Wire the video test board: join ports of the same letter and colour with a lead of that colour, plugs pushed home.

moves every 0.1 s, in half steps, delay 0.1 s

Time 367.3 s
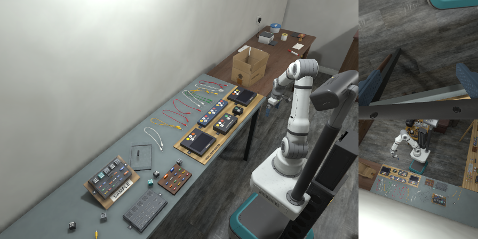C542 R651788580500600501426500433110e646664515

hold
R500496500
R500484500e500484500
R500470500e501468502
R500458500e500458500
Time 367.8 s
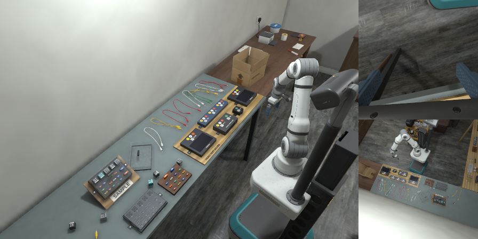C542 R651785580500600501425501433110e646660514

R500448500e500456494
R500448500e500456494
R500456500e499458498
R500460500e500460500
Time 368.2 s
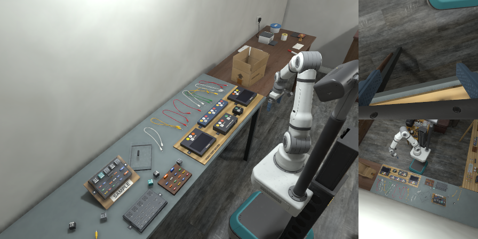C542 R651774580500600501425500433110e646651513

R500462500e500460500
R500462500e501460502
R500460500e500458500
R500458500e500458500
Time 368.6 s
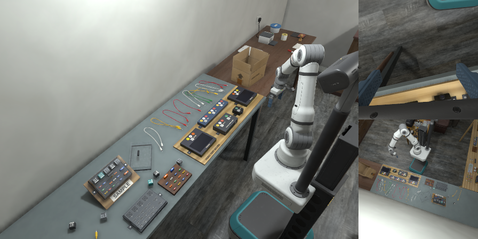C542 R651766580500600501425500433110e646642513

R500458500e500458500
R500466500e500462506
R500482500e502472510
hold
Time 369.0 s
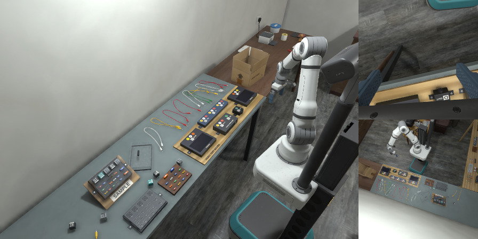C542 R651759580500600501425500433110e646636514

hold
hold
hold
hold
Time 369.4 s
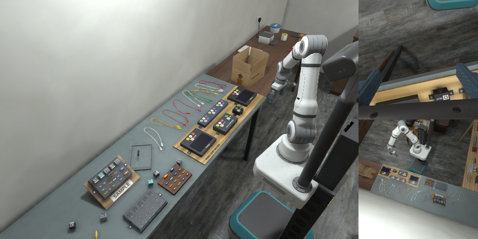C542 R651759580500600501425500433110e646634515

R500498500 B500500503
B499500511
B498500526
B497500543
R497500499 B495500559
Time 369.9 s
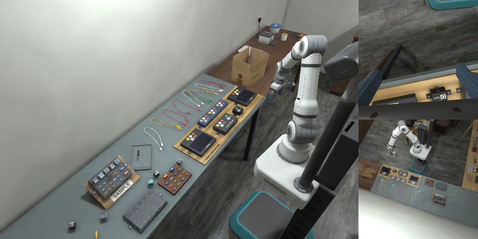C542 R647759579500600501428500430110e645634514

B494500575
B494501588
R500498500 B495502598
R494500500 B493501604
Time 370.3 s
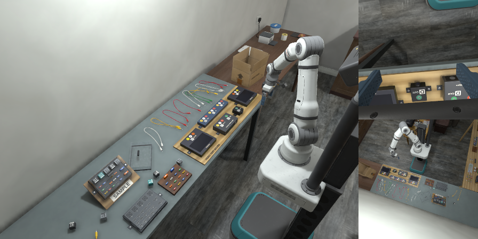C542 R629758575500600501441500420110e638634510

B492500609
B495504604
B495504599
B492501591
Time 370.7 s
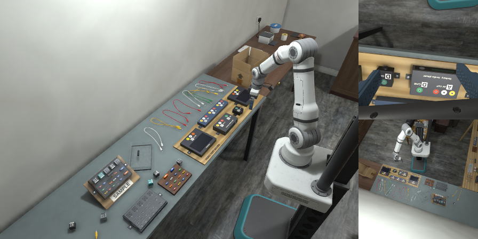C542 R604759565500600501460501408110e629634504

B494504579
B497508562
B498506548
R506500504 B499506533
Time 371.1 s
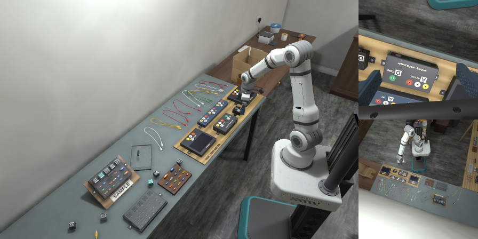C542 R592759556500600501474501404110e624634499

B503507521
B509508520
B517507522
B525507524
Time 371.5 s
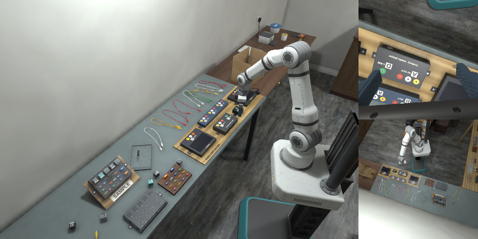C542 R584758553500600501480500402110e619634498

B532507524
B538506525
B542505530
B546505536
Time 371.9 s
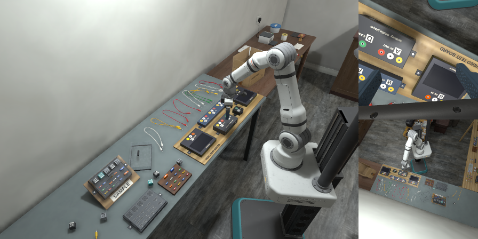C542 R560759547500600500490500401110e600634495

B548506543
B550506549
B552506551
B552507550
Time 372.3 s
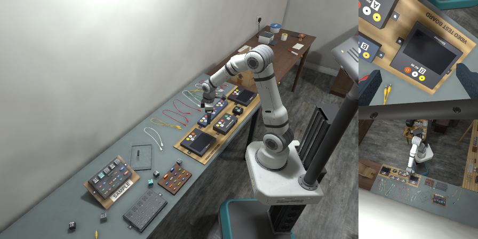C542 R532759538500600500502500400110e581634492

B550507549
B548507547
B545508541
B540509535
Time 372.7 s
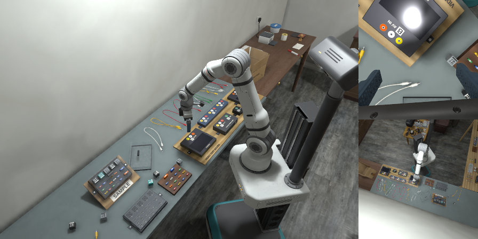C542 R497759520500600500518500402110e550634482

B534509530
B528510523
B522511515
R503500501 B515511506
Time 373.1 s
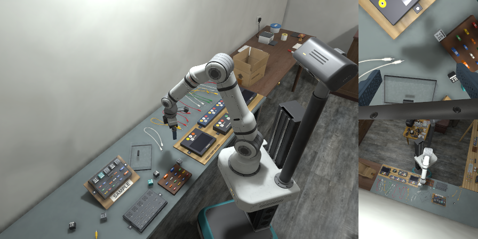C542 R478759507500600500527500404110e535634475

B507512497
R503498503
hold
hold
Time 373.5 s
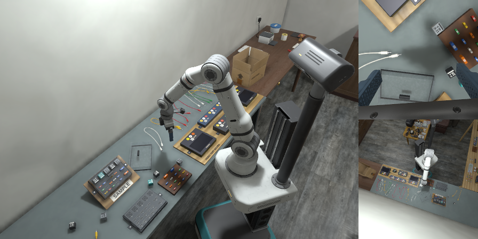C542 R476759507500600500528500404110e533634474

B500500500
B503500499
B510500495
B520500490
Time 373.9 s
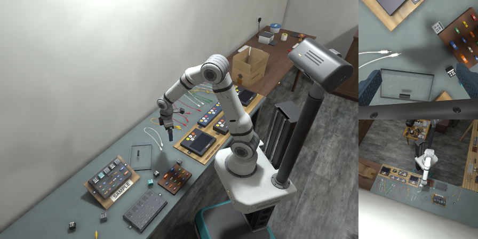C542 R475758506499600500528500404110e531634473

B529499483
B536499475
R500500500 B541498467
R501500502 B544497462
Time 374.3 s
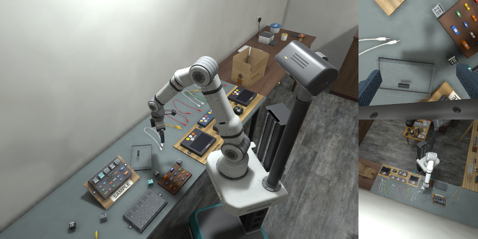C542 R461758504499600500526500403110e517634470

B544496459
B540495461
B534495466
B526494476
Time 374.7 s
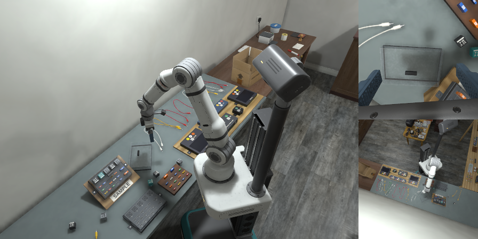C542 R449759507500600500519500402110e505634469

B516493486
R502500499
hold
hold
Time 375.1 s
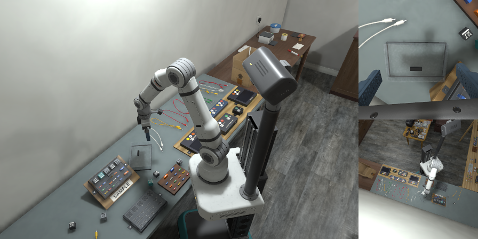C542 R446759509500600500516500401110e499634470

hold
R505502509499502498460 B500500500
R517502522499506496460
R530502540497510493460
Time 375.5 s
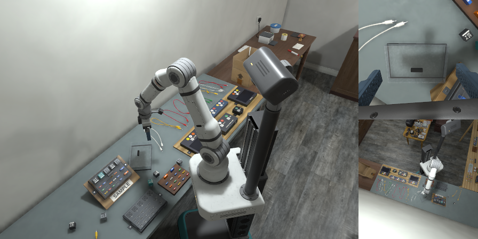C542 R448759511501600500514500401100e499635471

R541504557496516489460
R550506571495520487460
R555508580494520485460
R558508581494520485465
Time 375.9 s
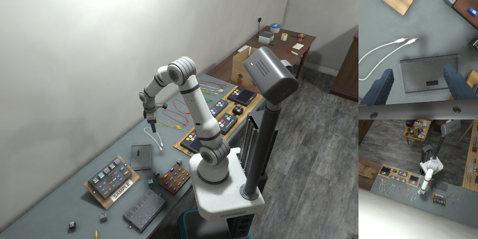C542 R458760526510599495500495400064e499638480

R558508581496522484500
R558508581496522484500
R558508581496522482500
R558508581494522483500
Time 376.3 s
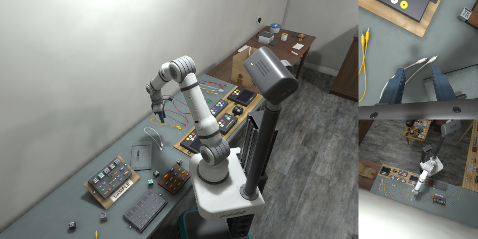C542 R471762543520597489483492402038e499644493

R558508581494520485500
R558508581496520484500
R558508581496522484500
R556508582496522484500
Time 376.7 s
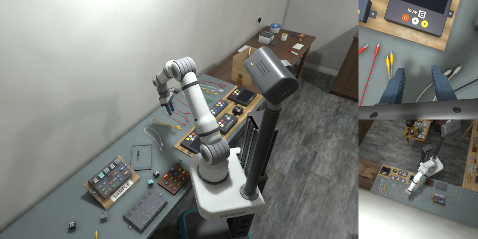C542 R484763561528594480466491406038e501653506

R556508582494520485500
R553514574494520485500
R548526565496520484500
R537546553496520484500
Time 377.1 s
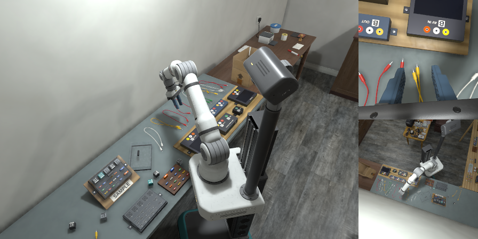C542 R495767577535589472451492413038e504667520

R528562541494520485500
R520574531494520485500
R518580525497518486500
R514576520497516486500
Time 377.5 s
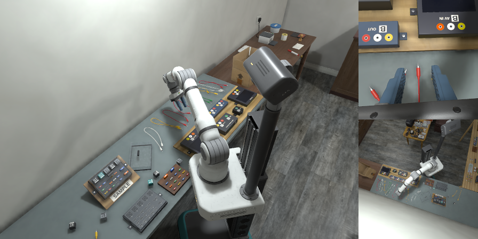C542 R500782585539584462438494422038e503686531

R513570517496516489500
R513564517497514491500
R513560517497514491500
R510556515498512490500
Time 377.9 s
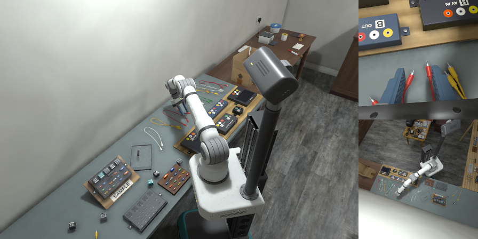C542 R503795588541580456430497429038e503701536

R509550514499510492500
R506534511498508494500
R504522505499506496500
R503510501
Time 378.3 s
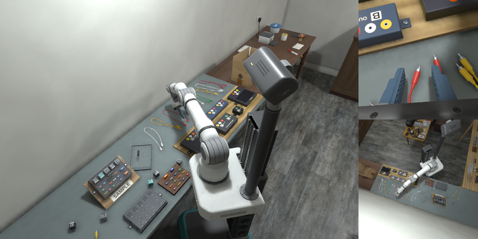C542 R505804591542577451424500435038e504720539

hold
hold
hold
R503504501500500500488
R505510502
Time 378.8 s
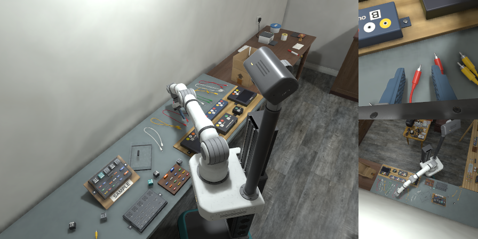C542 R505805591542577451424500435038e504721539

R507518502
R507524502
R509526501500502500500
R507524502
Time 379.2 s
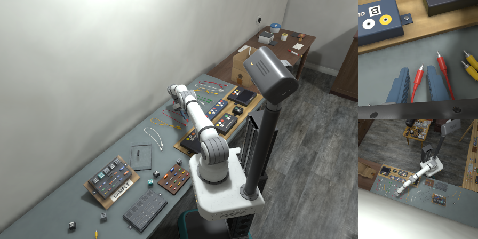C542 R506809591542576451424500435026e505725539

R503516501
R500510500
R500504500
hold
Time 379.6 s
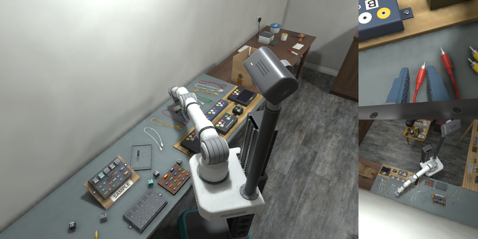C542 R507812591542577451424500436026e506728539

hold
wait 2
R499504498
R499508498501500502500
R499510498
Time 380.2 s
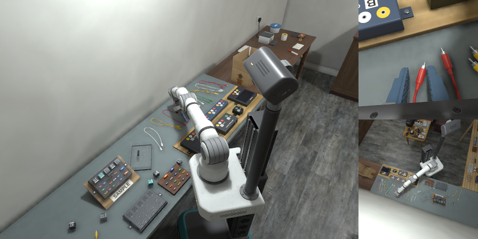C542 R507813591541577451424500436026e506728539

R500508500
R500508500
R500500500
hold
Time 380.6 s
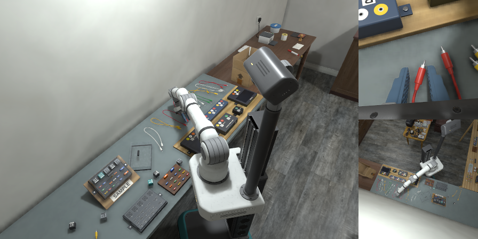C542 R507814591541577451424500436026e506729539

hold
hold
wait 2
R500500500500500500474
hold
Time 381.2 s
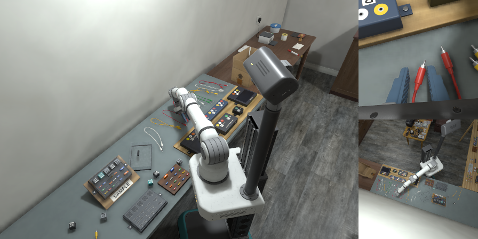C542 R507814591541577451424500436026e506728539

hold
hold
hold
hold
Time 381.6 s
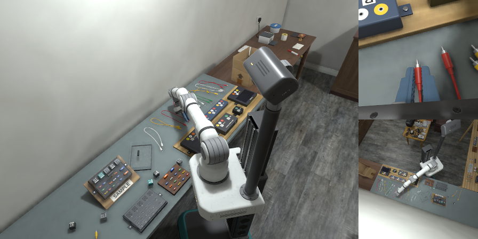C542 R507814591541577451424500436009e506729539

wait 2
R498490501
R498476501
R493452505507500502500
R487432511512498504500
R480416516520496508500
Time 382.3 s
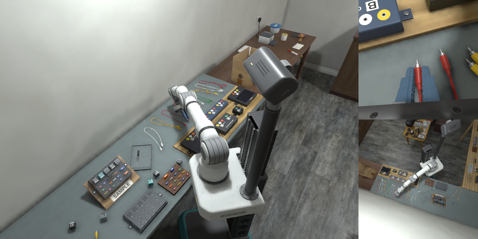C542 R506807592540579454424501435009e505717539

R477408519525496510500
R475402520529498510500
R474402521529498510500
R472402521532498512500
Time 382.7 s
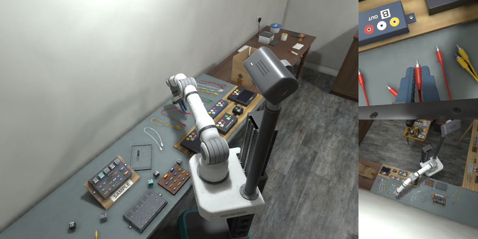C542 R501787596536589471425509434009e505690533

R472402523533498513500
R475402520533498515500
R475404520533498515500
R474406522533498515500
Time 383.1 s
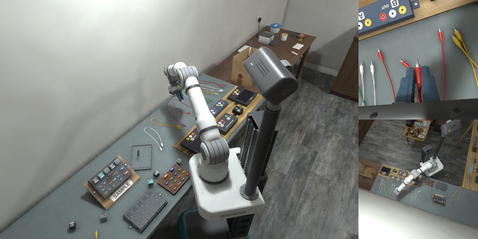C542 R495766600527596495425517437009e507669522

R472406523533498513500
R474404522532498512500
R474402521529496508500
R474402521527496505500
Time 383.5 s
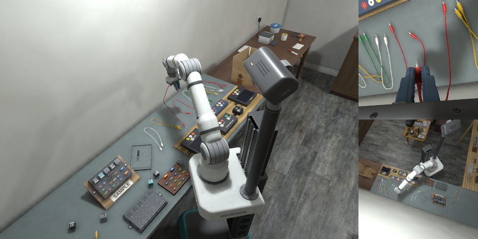C542 R490745605517597519424525440009e509655511

R472402523527496503500
R473400525527496503500
R472398523525496504500
R472398523525498504500
